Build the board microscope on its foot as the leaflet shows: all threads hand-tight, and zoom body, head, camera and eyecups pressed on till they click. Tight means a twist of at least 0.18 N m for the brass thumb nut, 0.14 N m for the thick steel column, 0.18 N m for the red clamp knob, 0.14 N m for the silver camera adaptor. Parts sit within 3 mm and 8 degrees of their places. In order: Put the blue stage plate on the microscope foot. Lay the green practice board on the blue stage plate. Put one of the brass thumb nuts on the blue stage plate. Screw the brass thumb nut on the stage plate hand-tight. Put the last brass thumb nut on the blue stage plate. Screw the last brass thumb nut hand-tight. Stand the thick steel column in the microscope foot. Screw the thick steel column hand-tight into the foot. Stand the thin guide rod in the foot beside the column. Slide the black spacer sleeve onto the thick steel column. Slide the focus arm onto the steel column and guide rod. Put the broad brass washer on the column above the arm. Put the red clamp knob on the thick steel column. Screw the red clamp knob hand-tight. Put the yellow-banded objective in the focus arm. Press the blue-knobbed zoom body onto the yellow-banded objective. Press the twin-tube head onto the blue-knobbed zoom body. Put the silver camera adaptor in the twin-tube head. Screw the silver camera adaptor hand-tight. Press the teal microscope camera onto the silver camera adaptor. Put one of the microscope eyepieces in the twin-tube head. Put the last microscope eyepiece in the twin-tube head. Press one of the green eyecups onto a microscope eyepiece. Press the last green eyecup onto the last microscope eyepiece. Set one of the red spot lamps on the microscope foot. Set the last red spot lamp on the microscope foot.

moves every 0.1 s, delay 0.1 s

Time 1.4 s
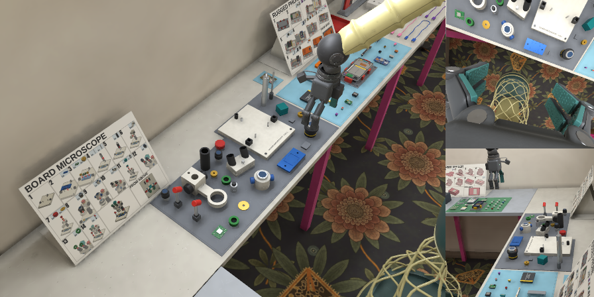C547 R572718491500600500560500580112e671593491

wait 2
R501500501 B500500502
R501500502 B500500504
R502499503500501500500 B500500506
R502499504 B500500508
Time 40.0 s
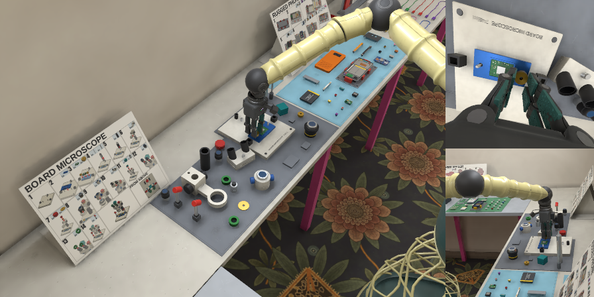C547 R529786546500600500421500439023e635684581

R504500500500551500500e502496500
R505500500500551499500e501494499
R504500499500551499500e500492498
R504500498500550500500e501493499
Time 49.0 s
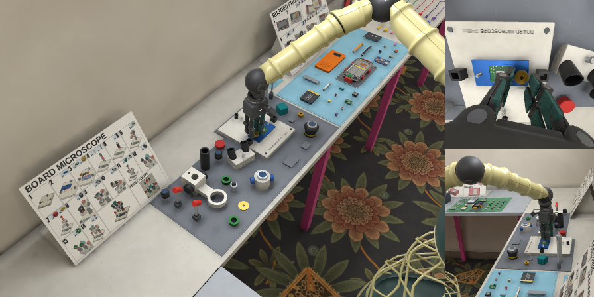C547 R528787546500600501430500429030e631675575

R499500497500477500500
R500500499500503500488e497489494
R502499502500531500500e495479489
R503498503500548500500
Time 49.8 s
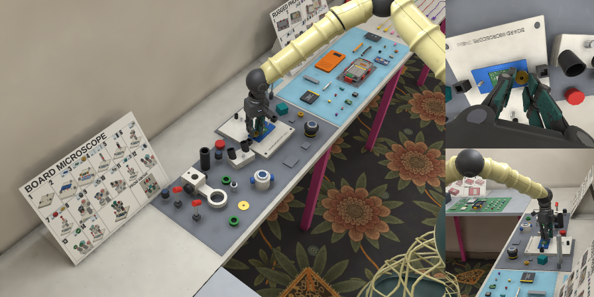C547 R530787547500600500402500481024e627661567

R506498499500554499500
R506498498500553499500
R505498496500554499500
R504498495501555499500e488479477
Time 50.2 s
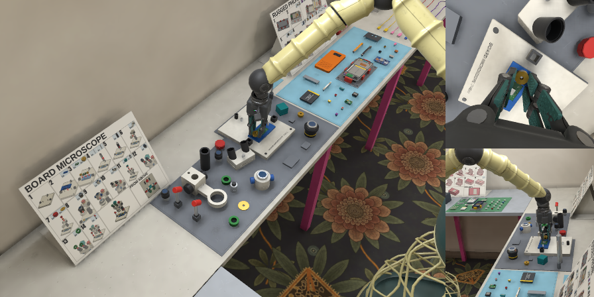C547 R532787546499600500419500558024e624652559

R504498494501556499500
R503498494500557500500
R501498493500559500500
R500498493500559499500
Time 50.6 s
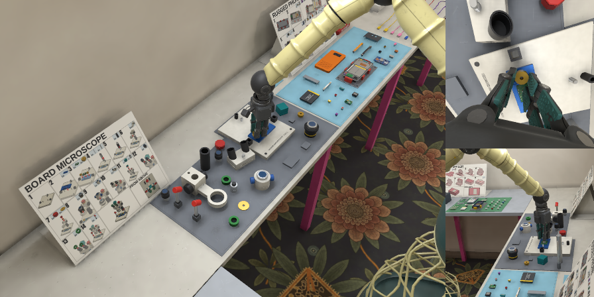C547 R533787544499600500491500600024e617643546

R498498493500559499500e481485464
R497498494500559500500e482488464
R497498495500545500500e485491470
R498498498501522500500e492496484
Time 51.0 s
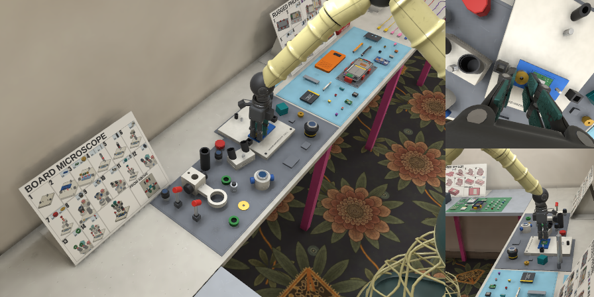C547 R532787542500600500570500571024e609638531

R500498499
hold
hold
R500498499500500500514
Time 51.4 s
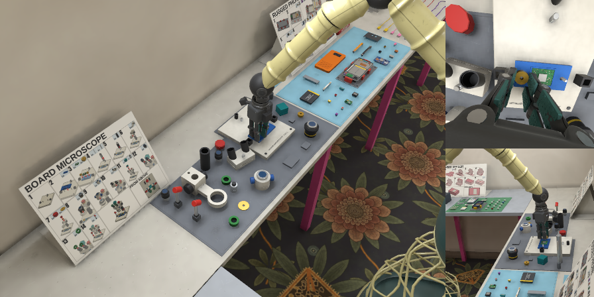C547 R532787542500600501578500563024e609638530

R500498499500496500506
R502499501500475500500
R504500504500453500500
R504501506500444500500
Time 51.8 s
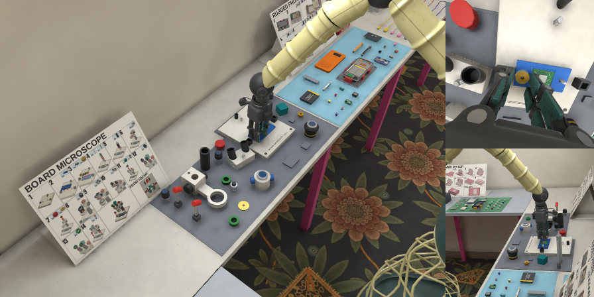C547 R533787542500600501559500580030e612639537

R502500506500441500500e520518540
R500499505500441500500
R499499506500442500500
R498500506500443500500
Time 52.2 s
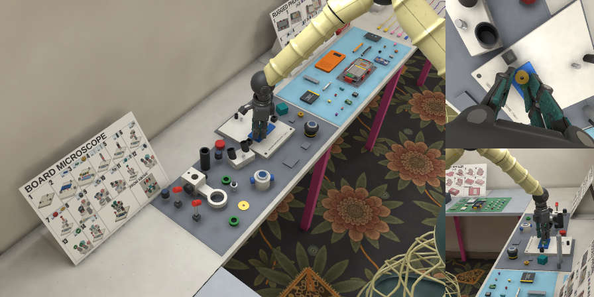C547 R533786544500600501475499597030e620647552

R497500504499444500500e515524529
R496500503499445500500e513524526
R496500503500446500500e510522521
R494499502500446500500e507520517
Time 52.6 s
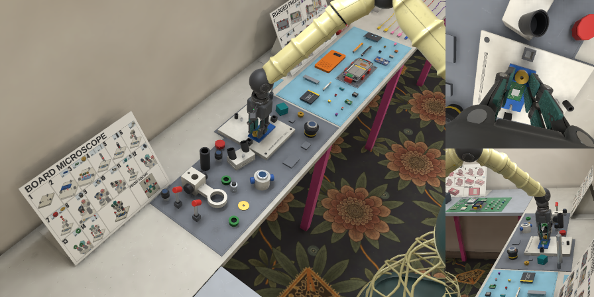C547 R532787547500600500411500546030e626657563

R494500500500446500500e506519515
R494500499500447501500e505518513
R495500498500447501500e504517511
R495499496500447500500e503515509
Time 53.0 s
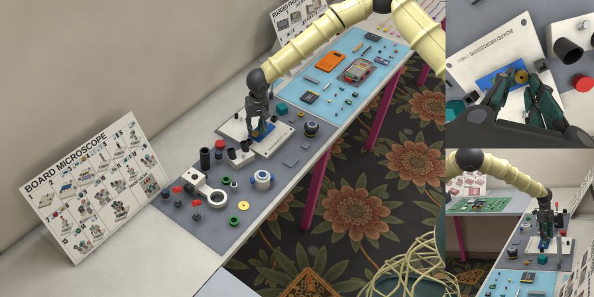C547 R529787547500600501405500468030e628665569

R496499495500447500500e502515508
R496499495500452500500e502513507
R499500497500471500500e501508504
R500500499499495500488
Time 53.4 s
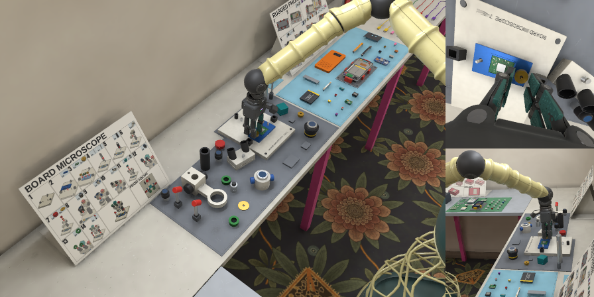C547 R528787545500600501451501413030e628670572

R502500501500523500500
R503499503500544500500
R504499503500552500500e499486493
R505499502501553500500e498486492
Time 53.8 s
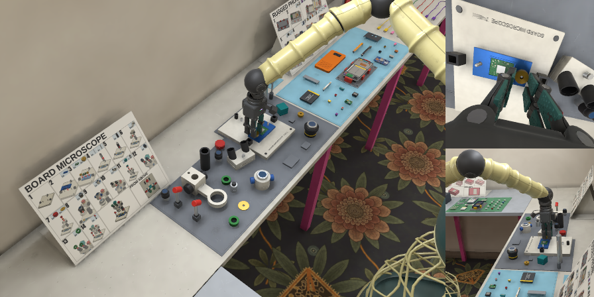C547 R529787546500600500420500440025e628666570

R505499501501553500500e497483490
R506499500500554500490e495482488
R506499499500554499500e494481486
R505499498500554499500e492480483
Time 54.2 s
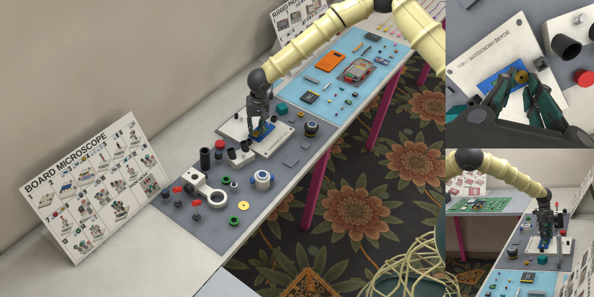C547 R531787547499600500401499516025e626658565

R505499497500554499500e491480481
R504499496501555499500e489479478
R503499495501556499500
R502499494500557499500
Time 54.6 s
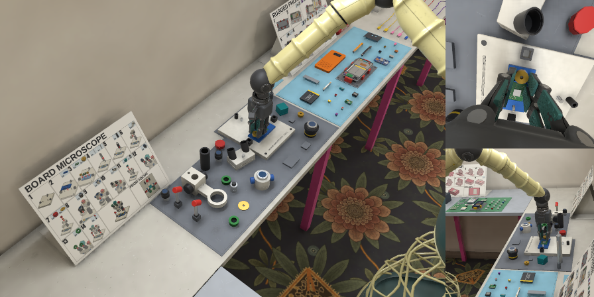C547 R533787546500600501445499583025e622649555

R501499493500558500500
R499499493500559500500e482481465
R498499493500559499500e481484465
R497499494500559499500e480486462
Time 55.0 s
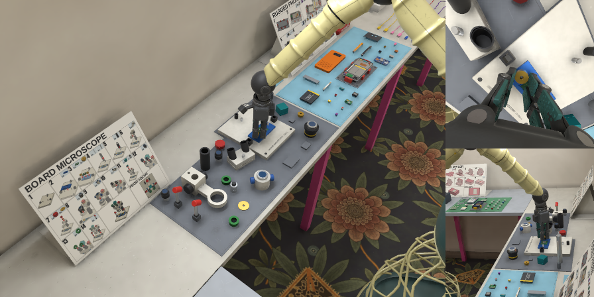C547 R533787543500600500529500596025e614641541

R496499495501551500500e482489465
R497499497501529500500
R499499499501509500500
hold
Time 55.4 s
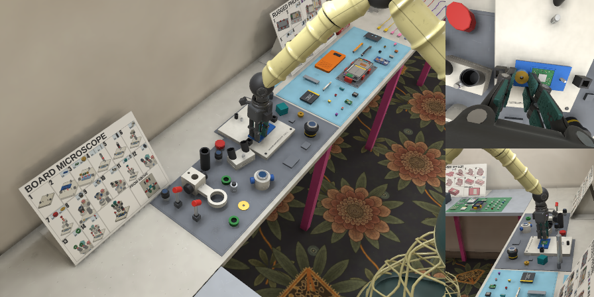C547 R532787541500600500578500563025e609638532

hold
R499499499500500500515
R499499500500496500505
R502500501500475500500
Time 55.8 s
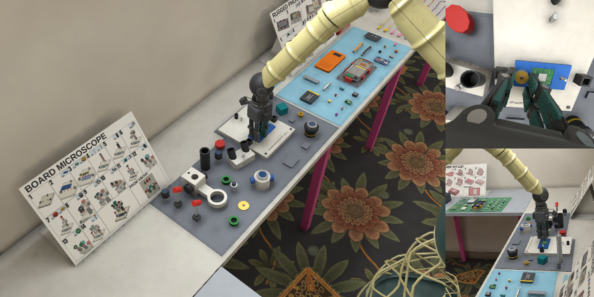C547 R532787541500600500578500563036e610638532

R504500504500453500500
R504500506500444500500
R502500506500442500500e520517539
R501500505500441500500e520520539
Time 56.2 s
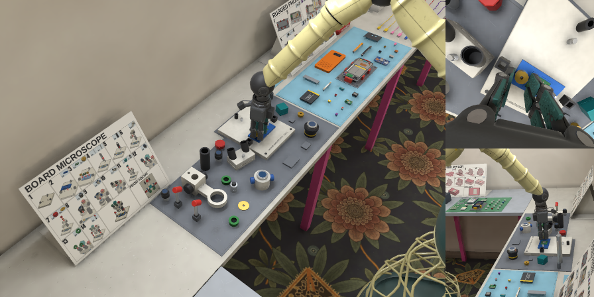C547 R533787543500600500520499598030e617643546

R500500506500441500500e519522535
R499500506500442500500
R497500505500444500500
R496500503500445500500
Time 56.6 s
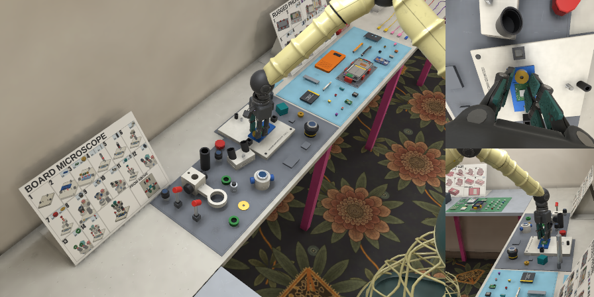C547 R533787546500600501437499578030e624652559

R495500502499446500500e509522521
R494499501499447500500e509522520
R495500501500447500500e507520516
R495500499500447500500e505518512
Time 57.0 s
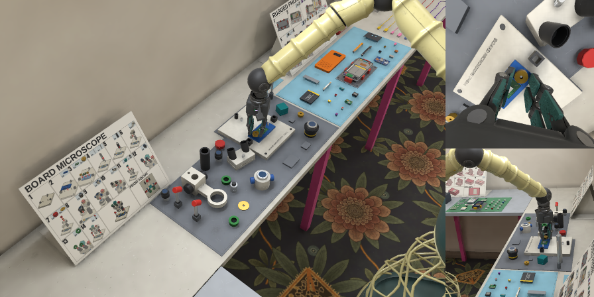C547 R531787547500600500400500508030e627662567

R495500497500447500500e504517510
R495500496500447501500e503515509
R496500496500446501500e502514508
R496499496500451500500e502512506
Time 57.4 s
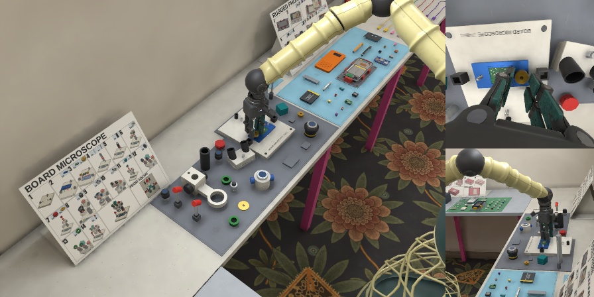C547 R528787546500600501425500433030e628668571

R498500497500471500500
R500499499500495500488
R502499501500523500500
R503500503500544500500
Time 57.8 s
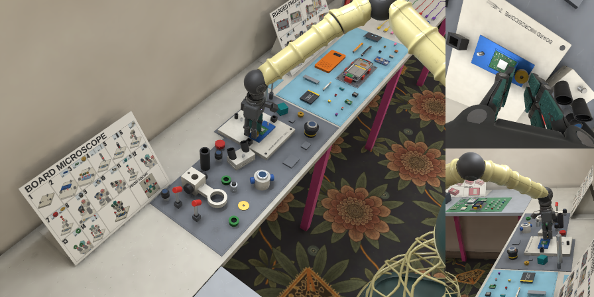C547 R528787545500600501448501415024e628669571

R504500503500553500500e499487494
R505500502500554500500e499487494
R506500501500554500500e497485491
R506500500500554500492e495483488
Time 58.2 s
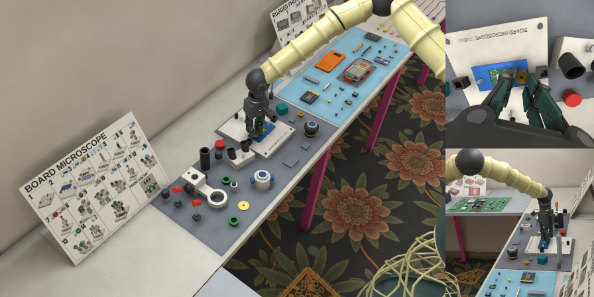C547 R530787547500600500403500476024e628663568

R506500499500553499500e494482486
R505500498500553499500e492481484
R505499497501554499500e490480481
R504499496501555499500e488479478
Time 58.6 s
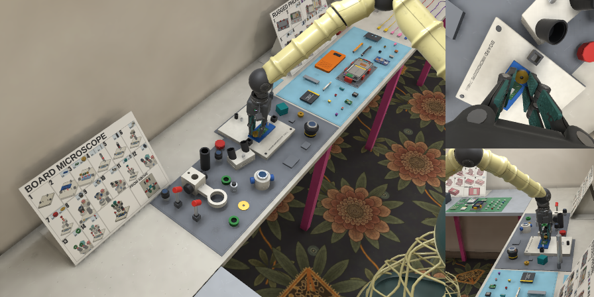C547 R532787546499600500416499554024e625655562

R503500495500556499500
R502500494500557499500
R501500493500558499500e483479468
R500500493501559500500e482481466
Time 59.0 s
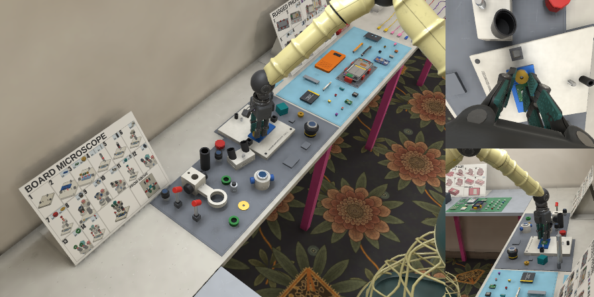C547 R533787544500600500485500599024e619645550

R498500493501559500500
R497500494500559499500
R496499495500551499500
R497500497501529500500
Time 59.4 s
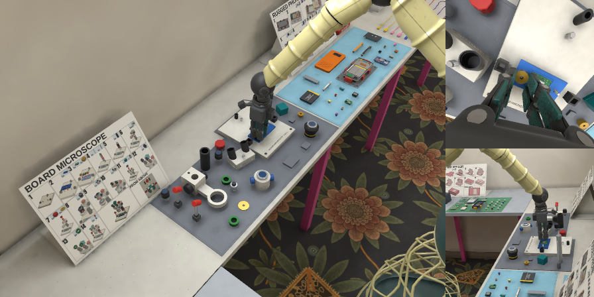C547 R533787542500600500567500575024e611639534

R499499499501509500500
R499499500500501500500
hold
R499499499500500500515
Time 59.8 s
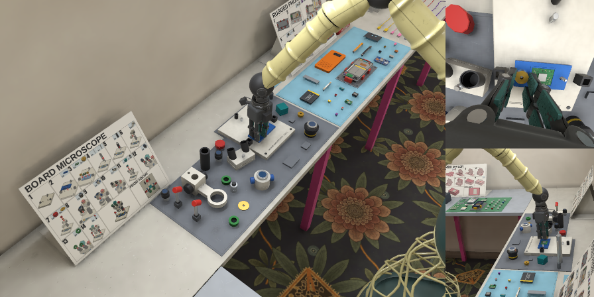C547 R532787542500600500578500563024e609638532

R499499499500500500506
R500499500500492500500
R503500502500470500500e512506523
R505500504500450500500
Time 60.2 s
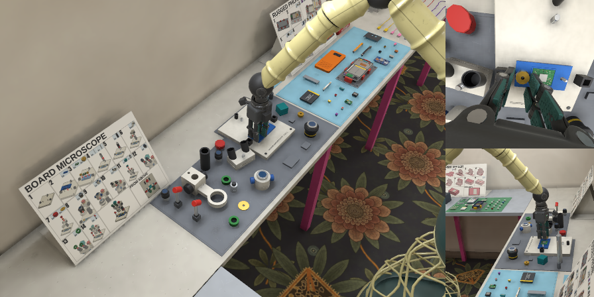C547 R532787541500600501571499570030e611639536

R504500506499443500500
R501500506499441500500
R499500506500441501500e519521536
R499500506500442501500e518523534
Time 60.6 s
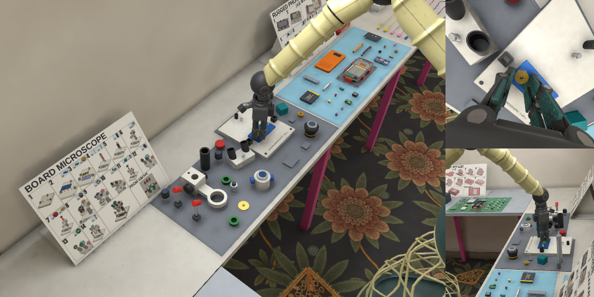C547 R533787544500600500493500600030e620647552

R499500505500442500500e516523530
R497500504500444500500e512523525
R496500503500446500500e510521521
R495499502500446500500e508520518
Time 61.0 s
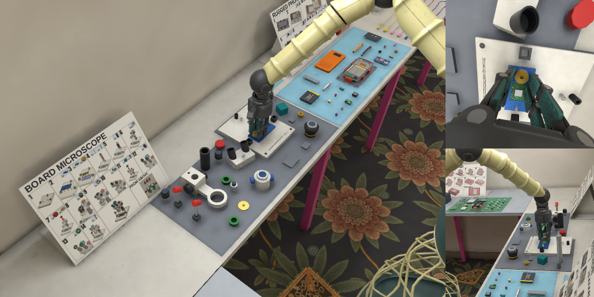C547 R532787546500600501420500560030e626656563

R495500501500447500500e506519515
R494500500500447500500e505519513
R494500499500447500500
R494499498499446500500
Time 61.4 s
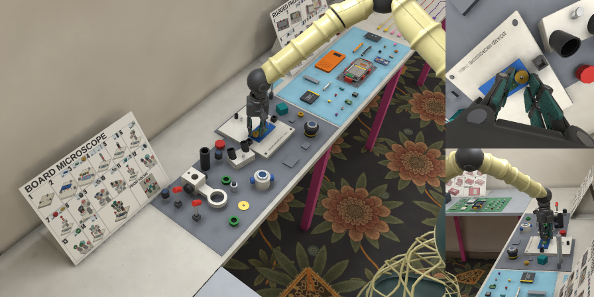C547 R530787547500600501401501484030e628664569

R496500496499446500500e503516509
R496500495500447501500e504515509
R497500496500455501500e502512506
R499499497500475500500
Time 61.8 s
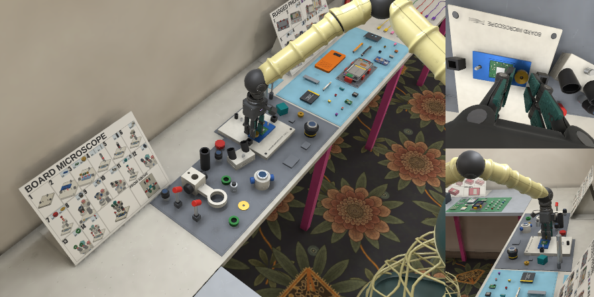C547 R528787545500600501442500418030e629670572

R501499499500501500488
R502499502500528500500
R503500504500546500500e499489495
R504500503500553500500e499488494
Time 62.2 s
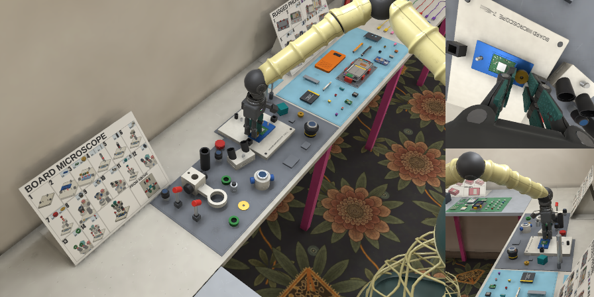C547 R528787546500600500432500427025e629668571

R505500502500554500500e493476484
R506500501501554500500e489470478
R506500500501554499490e490474479
R506500499500554499500e490478480
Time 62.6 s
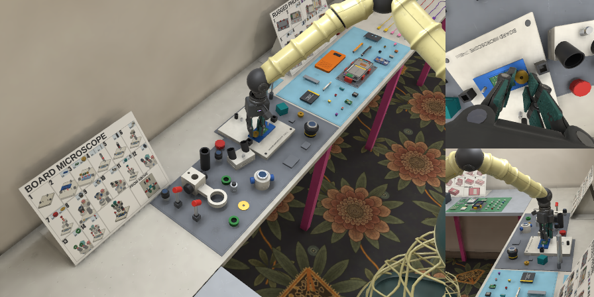C547 R530787547499600500400499500025e626658564

R506500498500555499500e490478479
R505500497500556498500e487478476
R504500495500556498500e485479473
R503500494501557499500e484479470
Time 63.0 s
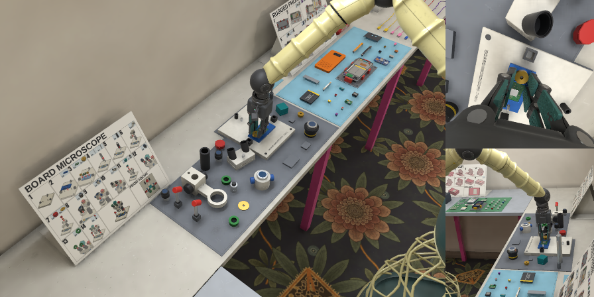C547 R533787546499600500433500574025e621648554

R503500494500558499500e483480467
R501500493500558499500e481481464
R500500493500558499500e480484462
R498500493500559499500e479486460
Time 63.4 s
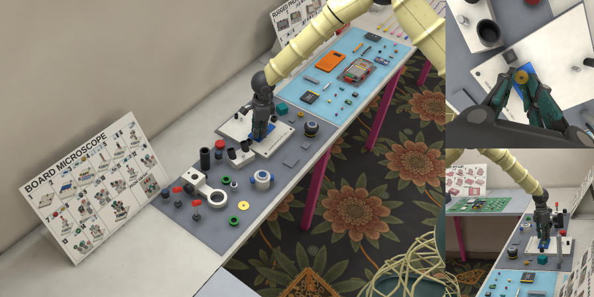C547 R533787543500600500514500599025e613640539

R497500494500559499500e479489460
R497500495501546499500e484493469
R498500497501522500500e492497484
hold
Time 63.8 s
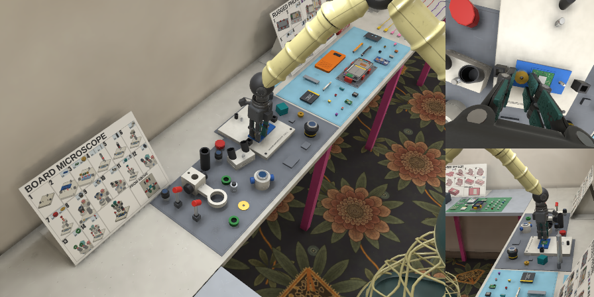C547 R532787542500600501577500564025e607637527

hold
R500500499500500500515
R500500499500496500505
R502499501500475500500
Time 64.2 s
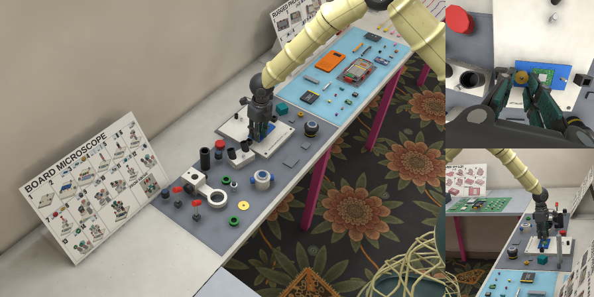C547 R532787541500600501578500563034e607637527

R504499504500453500500
R504500506499443500500
R502500506499441500500
R500500506500441500500e520518540
